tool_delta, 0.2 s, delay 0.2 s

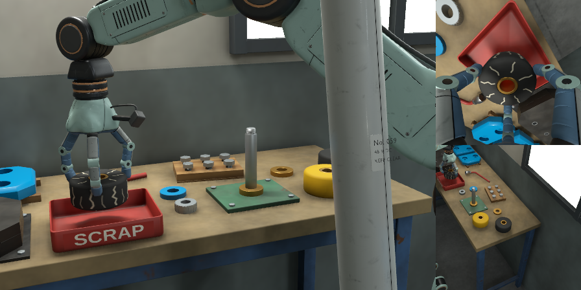R -225 281 855, 0 100 0, -76 0 -64, 96, tips 0 -57 147, 48 26 147, -50 27 147. Base. Camera 377, -1 25 97, 100 2 0

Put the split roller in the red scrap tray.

R501500544500501500485t500521498i466485492m534484493 B500500500
